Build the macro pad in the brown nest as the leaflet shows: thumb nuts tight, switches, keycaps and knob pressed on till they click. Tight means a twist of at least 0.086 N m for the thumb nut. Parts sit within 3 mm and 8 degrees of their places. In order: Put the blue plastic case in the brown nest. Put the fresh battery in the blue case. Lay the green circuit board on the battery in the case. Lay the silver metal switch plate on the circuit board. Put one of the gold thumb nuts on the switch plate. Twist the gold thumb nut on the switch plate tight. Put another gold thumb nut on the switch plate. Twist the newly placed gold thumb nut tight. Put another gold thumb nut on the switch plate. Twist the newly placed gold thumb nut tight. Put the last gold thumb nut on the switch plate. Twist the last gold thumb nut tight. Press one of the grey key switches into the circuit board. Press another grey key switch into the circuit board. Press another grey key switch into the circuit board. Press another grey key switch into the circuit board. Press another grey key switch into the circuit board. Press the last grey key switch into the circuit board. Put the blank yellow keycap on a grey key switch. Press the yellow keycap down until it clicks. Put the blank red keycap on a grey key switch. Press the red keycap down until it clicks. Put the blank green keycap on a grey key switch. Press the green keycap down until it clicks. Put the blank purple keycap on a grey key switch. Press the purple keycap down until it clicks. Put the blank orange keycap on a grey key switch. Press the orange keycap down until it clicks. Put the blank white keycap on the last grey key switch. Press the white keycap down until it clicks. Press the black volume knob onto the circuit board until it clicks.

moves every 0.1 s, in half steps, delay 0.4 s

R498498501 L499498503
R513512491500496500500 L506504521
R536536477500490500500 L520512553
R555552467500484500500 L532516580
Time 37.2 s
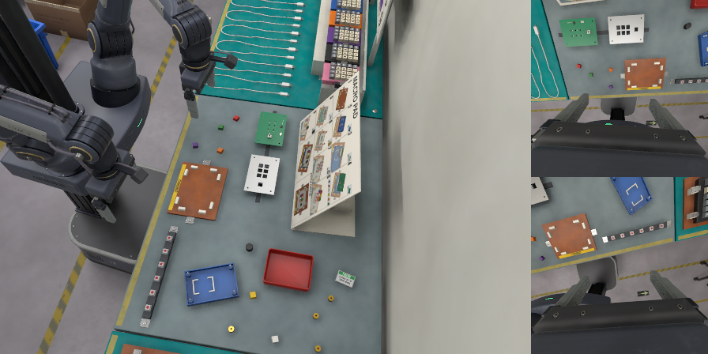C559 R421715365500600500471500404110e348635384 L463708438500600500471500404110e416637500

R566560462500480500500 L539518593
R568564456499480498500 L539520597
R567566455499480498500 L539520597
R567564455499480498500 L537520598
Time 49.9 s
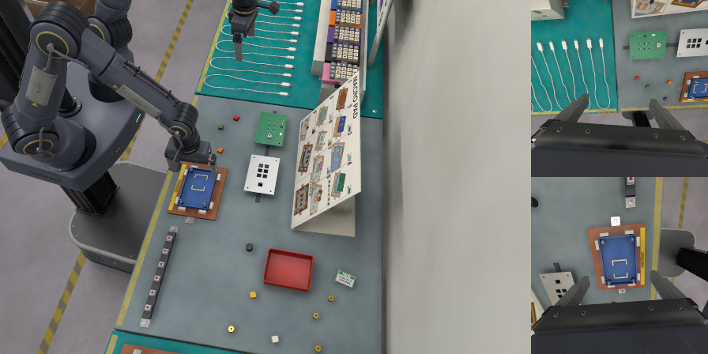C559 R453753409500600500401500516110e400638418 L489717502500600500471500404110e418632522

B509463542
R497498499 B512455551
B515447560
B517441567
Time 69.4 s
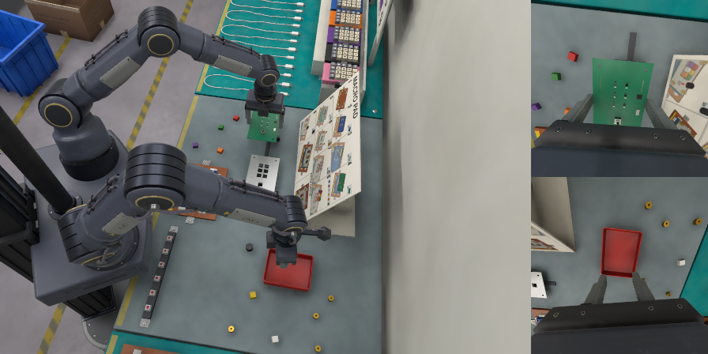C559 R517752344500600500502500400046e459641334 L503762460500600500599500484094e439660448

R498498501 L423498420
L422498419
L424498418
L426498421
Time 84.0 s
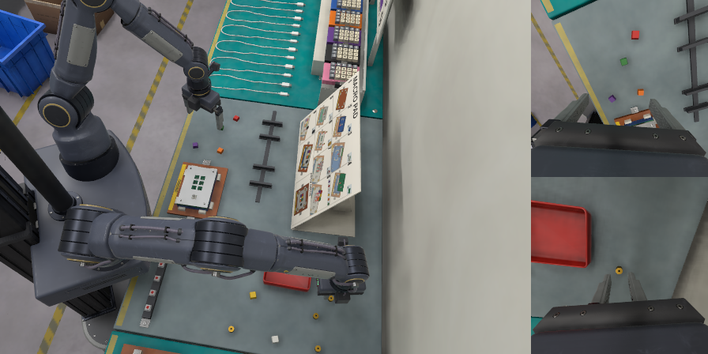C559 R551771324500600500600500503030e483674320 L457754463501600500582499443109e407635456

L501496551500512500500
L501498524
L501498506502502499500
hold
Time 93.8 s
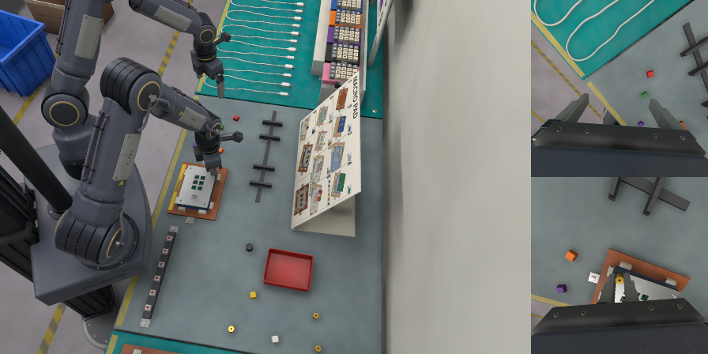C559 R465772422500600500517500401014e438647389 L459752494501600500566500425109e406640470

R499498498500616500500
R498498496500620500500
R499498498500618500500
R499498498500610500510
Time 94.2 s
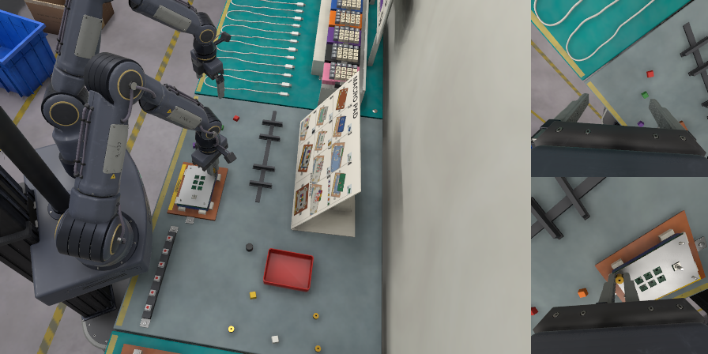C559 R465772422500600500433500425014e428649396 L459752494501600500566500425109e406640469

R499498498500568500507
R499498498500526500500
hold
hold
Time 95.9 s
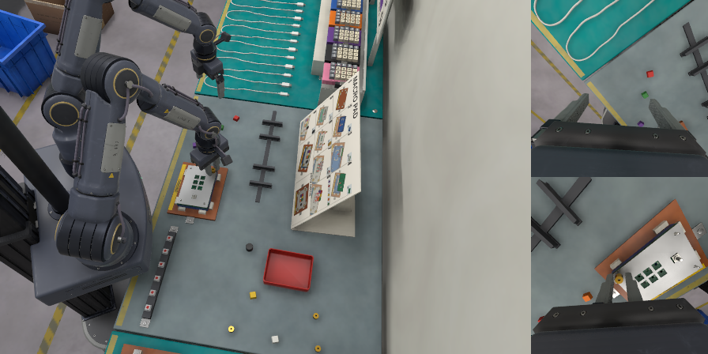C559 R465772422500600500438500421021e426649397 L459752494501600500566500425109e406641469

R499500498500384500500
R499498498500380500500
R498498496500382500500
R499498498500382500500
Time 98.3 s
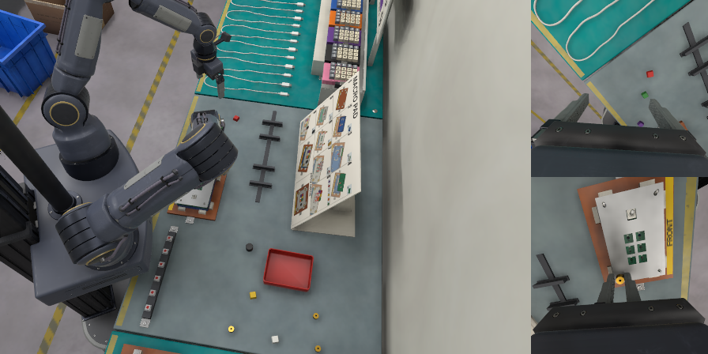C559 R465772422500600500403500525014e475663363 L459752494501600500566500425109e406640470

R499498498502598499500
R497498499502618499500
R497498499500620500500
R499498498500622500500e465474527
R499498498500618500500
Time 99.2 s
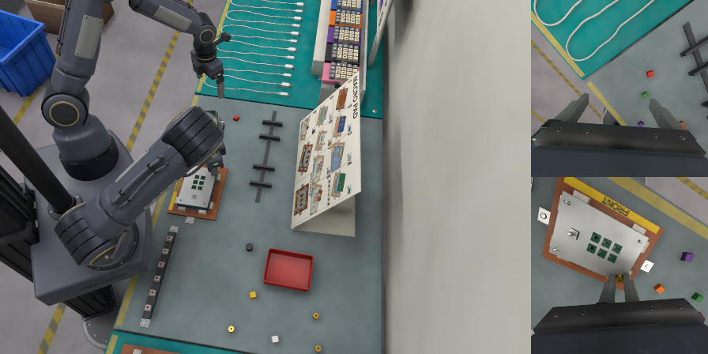C559 R465772422500600500473500596014e468656368 L459752494501600500566500425109e406640469

R498498496498618501500
R498498496498618501500
R498498496500618500500
R498498496499620498500
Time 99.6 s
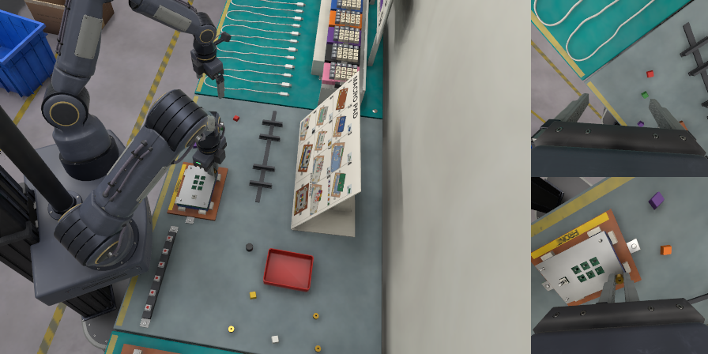C559 R465772422500600500558500581014e460651374 L459752494501600500566500425109e406640469

R498500496498618501500
R498500496498616501500e458496533
R498498496500620500500
R498498496500620500500
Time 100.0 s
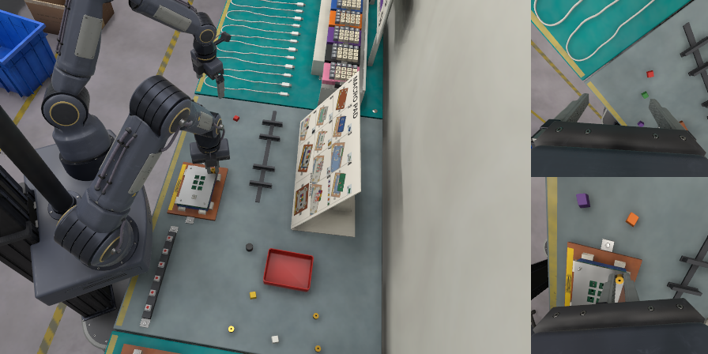C559 R465772422500600501600500506014e452648379 L459752494501600500566500425109e406640469

R498500496500618500500
R498500496500616500500
R496498497500618500500
R496498497500618500500
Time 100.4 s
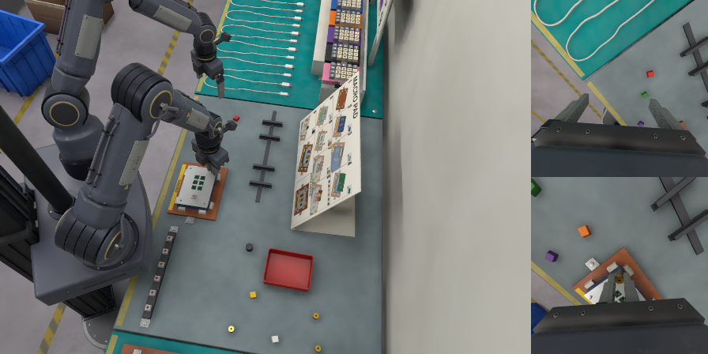C559 R465772422500600500567500426014e443647386 L459752494501600500566500425109e406640469

R496500497500616500500
R497500499498616501500
R497498499500618500500
R497498499500618500500
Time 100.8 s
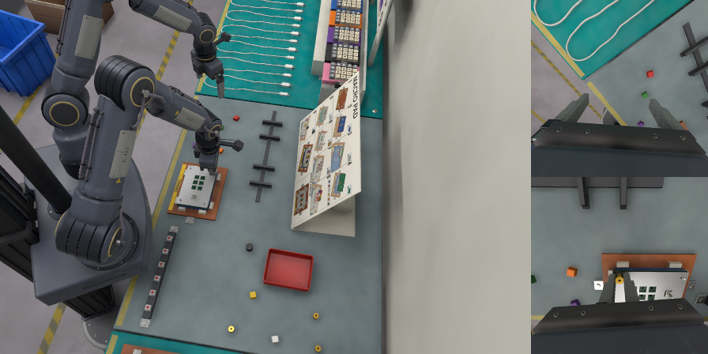C559 R465772422500600500482500402014e433647392 L459752494501600500566500425109e406640469

R498500496500618500500
R499500498500608500510
R499498498500568500507
hold
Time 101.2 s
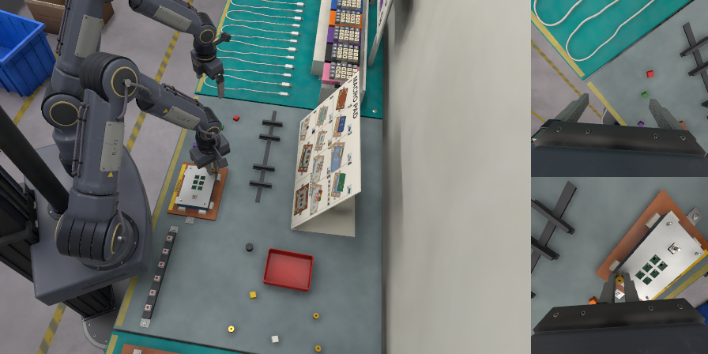C559 R465772422500600500413500451014e424650399 L459752494501600500566500425109e406640469

hold
R499500498500500500500
hold
hold
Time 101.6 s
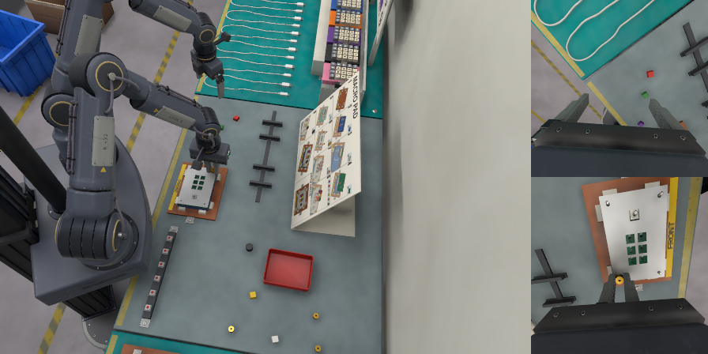C559 R465772422499600500403499523014e416654404 L459752494501600500566500425109e406640469

hold
hold
hold
R498498496502450499500
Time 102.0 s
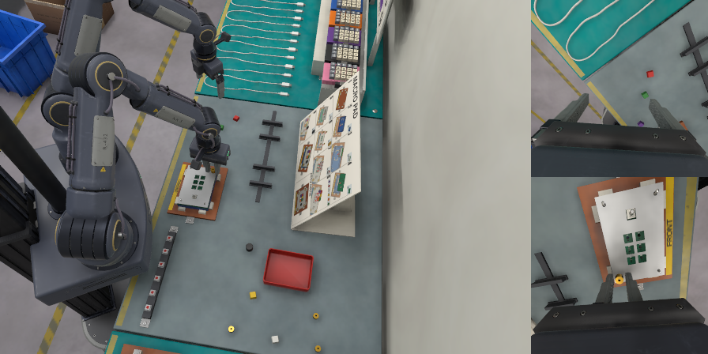C559 R465772422499600500403499525021e416655404 L459752494501600500566500425109e406640469

R498498496502400499500
R501498497500384500500e537482476
R499498498500384500500
R499498498500380500500
R498498496500380500500
R499498498500380500500
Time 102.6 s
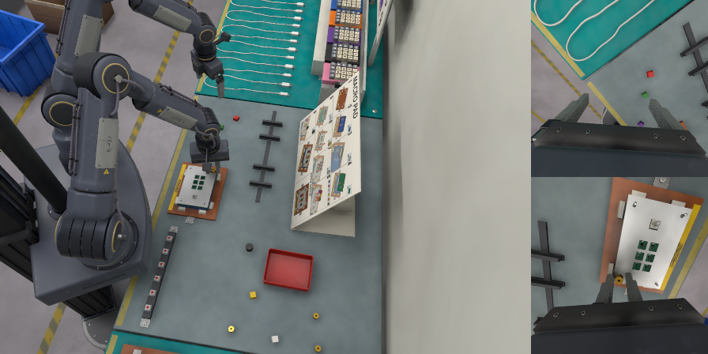C559 R465772422500600500403500478021e420652401 L459752494501600500566500425109e406640469

R499500498500384500500
R499500498501382502500
R501498497501384502500
R501498497502382499500
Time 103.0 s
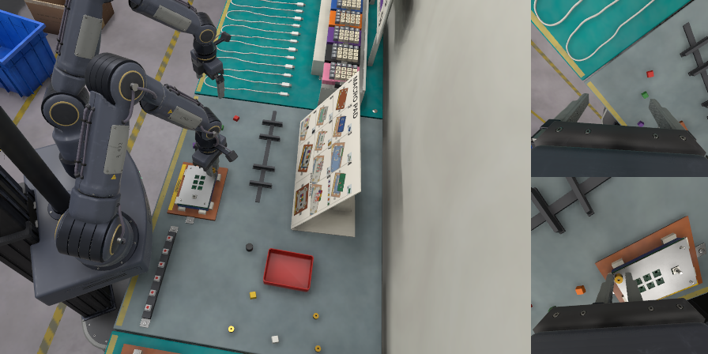C559 R465772422500600500457500410021e429649395 L459752494501600500566500425109e406640469

R499498498502380499500
R496498497500382500500
R498498496500382500500
R499500498500384500500
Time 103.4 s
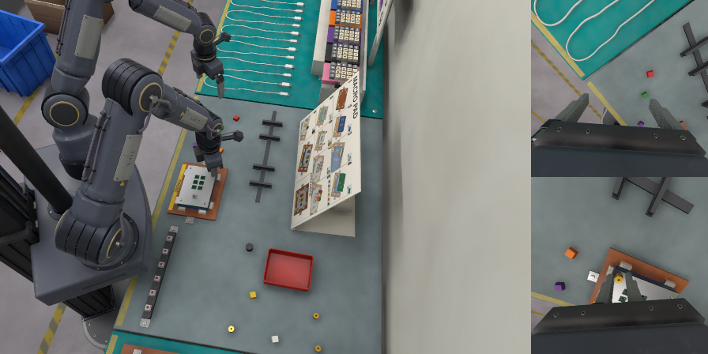C559 R465772422499600500544500410021e439647389 L459752494501600500566500425109e406640470

R499500498500380500500
R499498498500384500500
R499498498500384500500
R499500498500380500500
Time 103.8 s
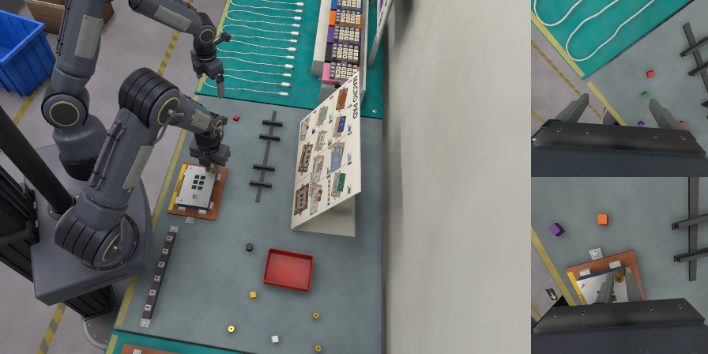C559 R465772422500600500598500478021e448647382 L459752494501600500566500425109e406640469

R499500498500380500500
R498500496500382500500e535518475
R498498496501382502500
R499498498501382502500
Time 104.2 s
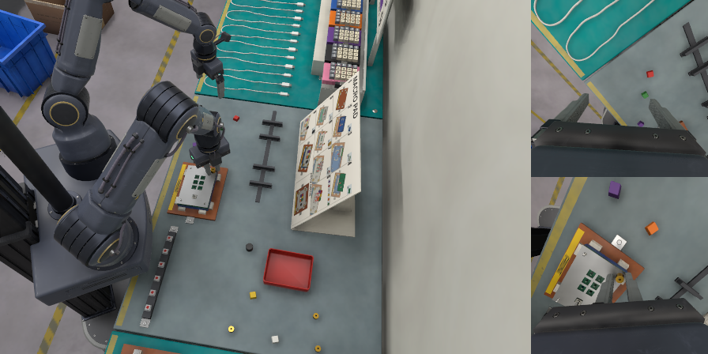C559 R465772422500600499578500562021e457650376 L459752494501600500566500425109e406640469

R499500498502380499500
R499500498502382499500
R499498498500382500500
R499500498500382500500
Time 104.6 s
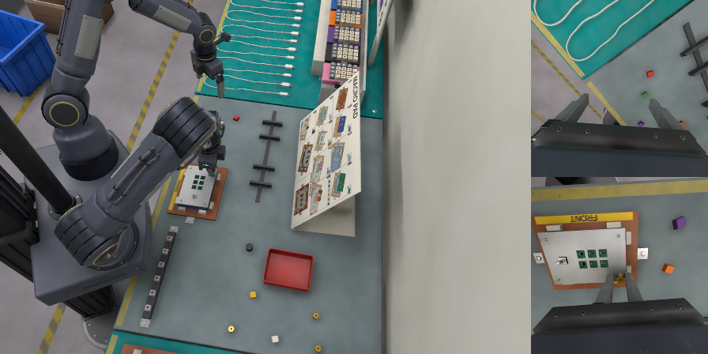C559 R465772422500600499500501600021e465654371 L459752494501600500566500425109e406640469

R497500499500392500479
R499498498500432500500
hold
hold
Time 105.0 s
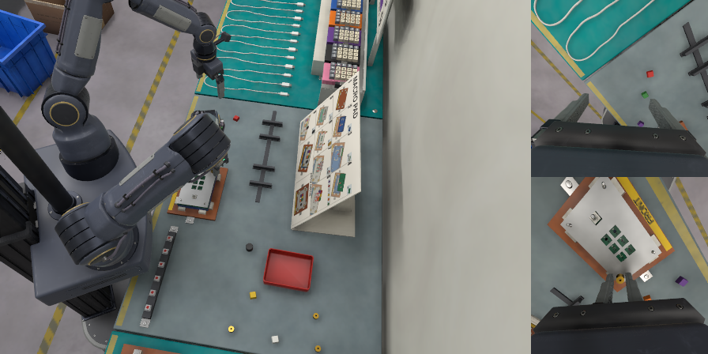C559 R465772422500600500421500562021e472659365 L459752494501600500566500425109e406640469

hold
hold
R497500499500548500500
R497500499500596500500
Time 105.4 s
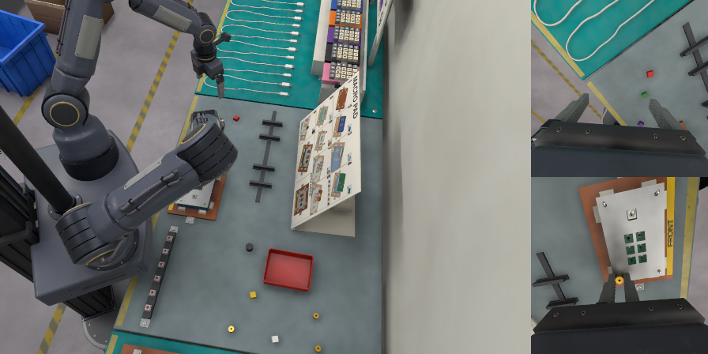C559 R465772422500600500403500525014e475663363 L459752494501600500566500425109e406640469

R497500499500616500500
R499500498500614500500
R499500498500616500500
R498500496500614500500e466474526
R498500496500618500500
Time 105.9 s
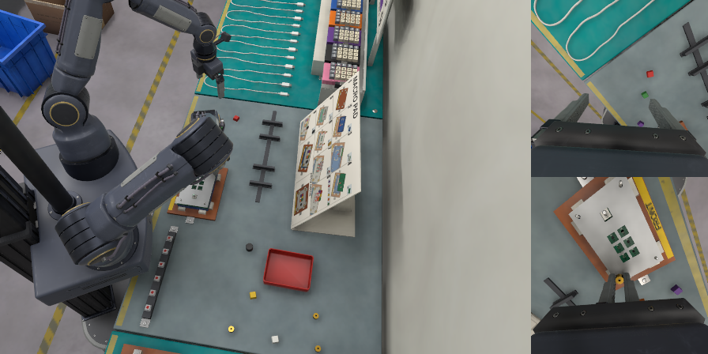C559 R465772422500600500424500566014e473661365 L459752494501600500566500425109e406640469

R498500496500614500500
R499500498499616498500
R499500498497616499500
R498500496498616501500
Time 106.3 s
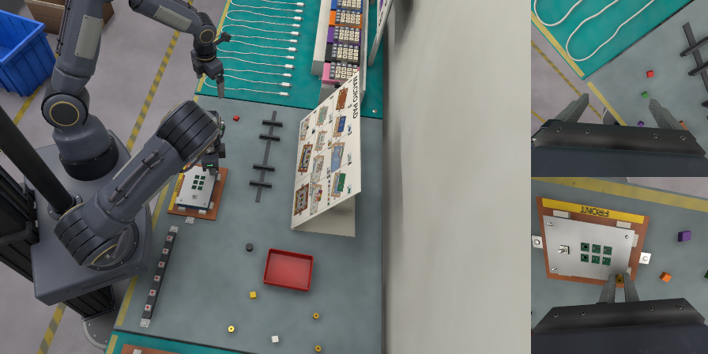C559 R465772422500600500501500600014e466655369 L459752494501600500566500425109e406640469

R498500496500616500500
R498500496500616500500
R498500496498616501500
R498500496498614501500
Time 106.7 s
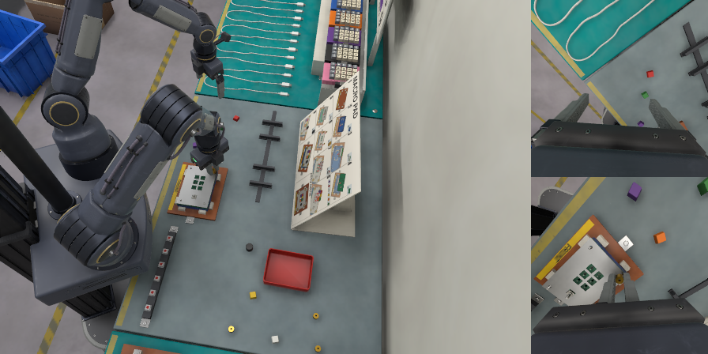C559 R465772422500600500578500563014e459651375 L459752494501600500566500425109e406640470

R498500496500614500500
R498500496500618500500
R498500496498614501500
R498500496498612501500
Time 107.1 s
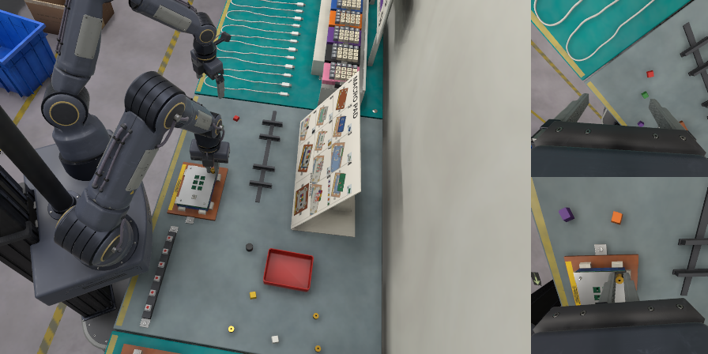C559 R465772422500600500600500490014e451648381 L459752494501600500566500425109e406640470

R498500496500612500500
R496500497500614500500
R496500497500616500500
R496500497498614501500e450512535
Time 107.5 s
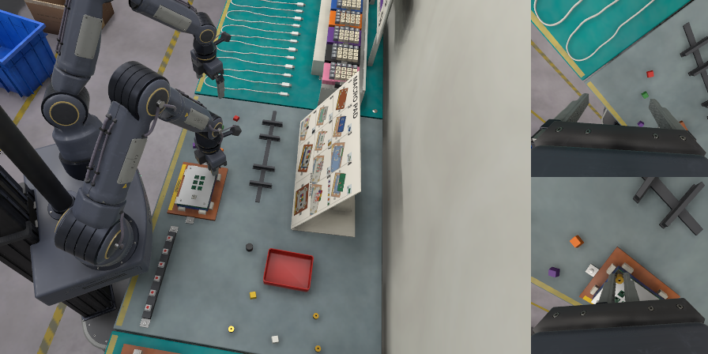C559 R465772422499600500547500412014e442647386 L459752494501600500566500425109e406640470

R496500497498614501500
R497500499499614498500
R497500499499612498500 L499498498
R497500499500616500500
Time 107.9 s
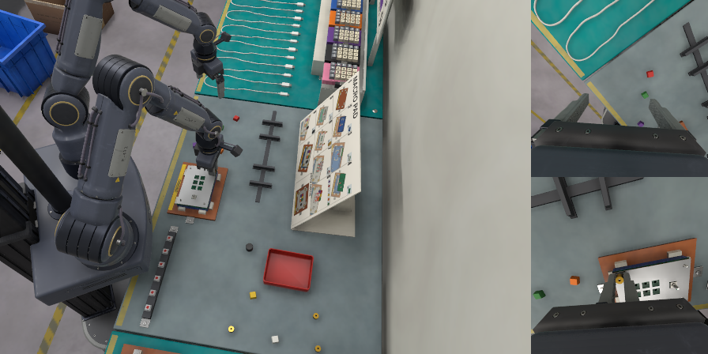C559 R465772422499600501463500407014e434647392 L459752494501600500566500425109e406640469

R499500498500614500500
R499500498500614500500
R499500498500614500500
R499500498500614500500
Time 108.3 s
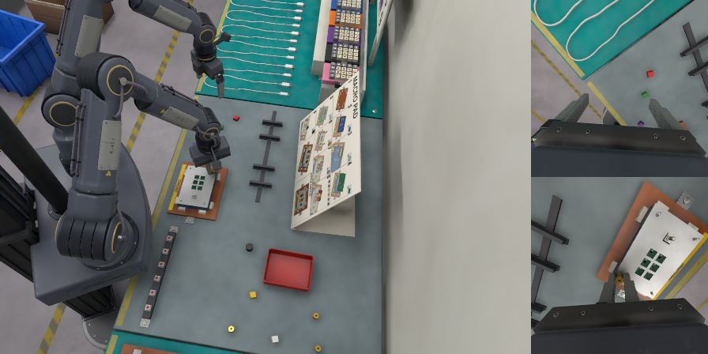C559 R465772422500600500405500469014e423651399 L459752494501600500566500425109e406640469

R499500498500606500510
R498500496500566500507
R498500496500526500500
hold
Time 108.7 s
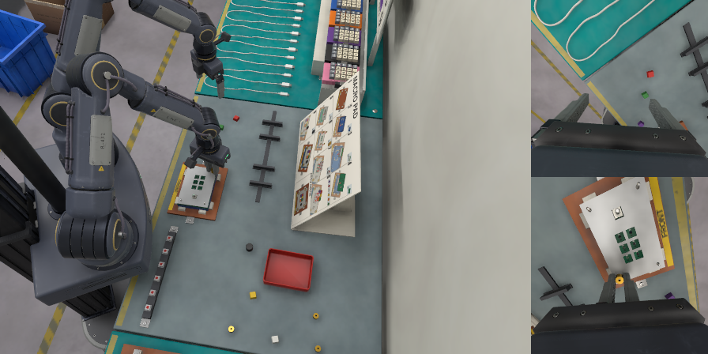C559 R465772422500600500415499552014e414656405 L459752494501600500566500425109e406640470

hold
hold
hold
hold
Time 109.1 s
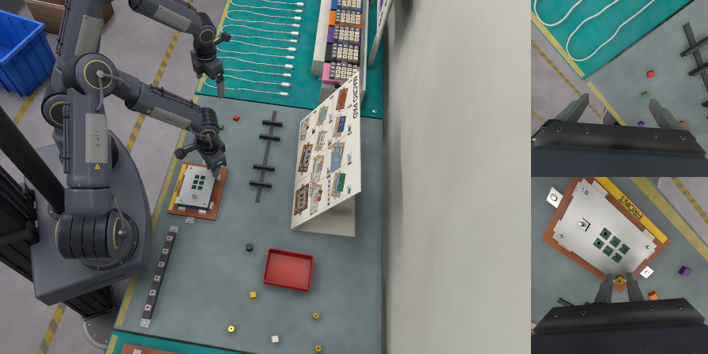C559 R465772422500600500443499582024e409660408 L459752494501600500566500425109e406641469

R499498498500450500500
R499498498500402500500
R501498497500386500500
R499500498500384500500e536478479
R499498498502382499500
R499498498502386499500
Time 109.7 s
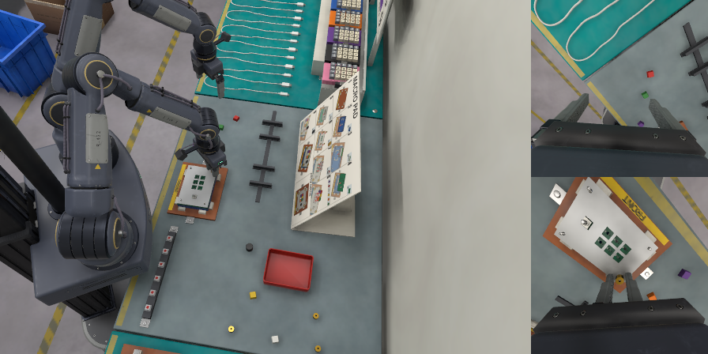C559 R465772422500600500439500579021e411658407 L459752494501600500566500425109e406641470

R499498498500388500500
R499500498500386500500
R499498498500384500500
R498498496500384500500
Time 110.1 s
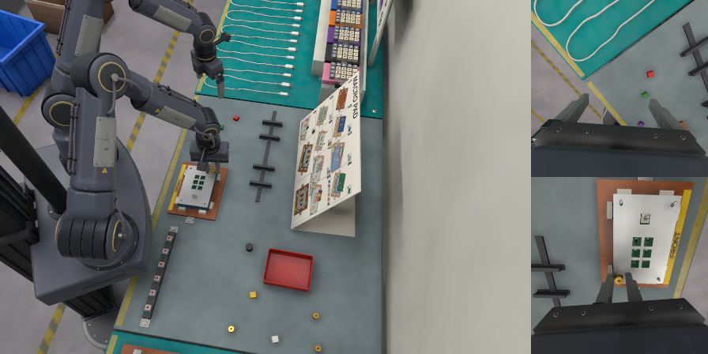C559 R465772422500600500400500493021e419653402 L459752494501600500566500425109e406640469

R499498498501386502500
R499500498501386502500
R499498498500384500500
R498498496500384500500
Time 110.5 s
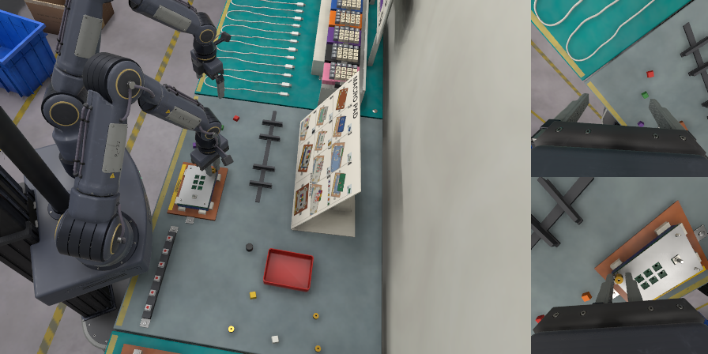C559 R465772422500600500440500420021e428649396 L459752494501600500566500425109e406640470

R498498496500384500500
R501500497500386500500
R499500498501386502500
R499498498503384501500
